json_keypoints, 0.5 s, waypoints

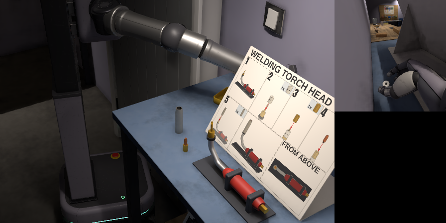R 609 -637 45, 73 -21 -65, -33 -94 -6, 17, tips 13 19 105, 13 60 106, 5 37 63, -8 34 56. Base. Camera -30 -1646 894, 16 80 -58, 98 -21 -1
{"arm": {"points": [521.2, -610.9, 122.8, 614.7, -619.1, 45.7, 602.4, -654.0, 43.4], "thumb": [13.0, 18.6, 104.7], "index": [12.9, 59.8, 105.9], "middle": [5.3, 36.9, 62.5], "ring": [-8.1, 33.7, 55.6]}, "base": [0.0, 0.0, 0.000]}

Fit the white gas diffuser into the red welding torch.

{"arm": {"points": [521.7, -614.5, 99.0, 615.4, -622.5, 22.1, 602.9, -658.0, 19.8], "thumb": [13.2, 18.4, 104.8], "index": [12.9, 60.1, 105.8], "middle": [5.2, 36.7, 61.9], "ring": [-8.1, 33.7, 55.4]}, "base": [0.1, 0.0, 0.000]}
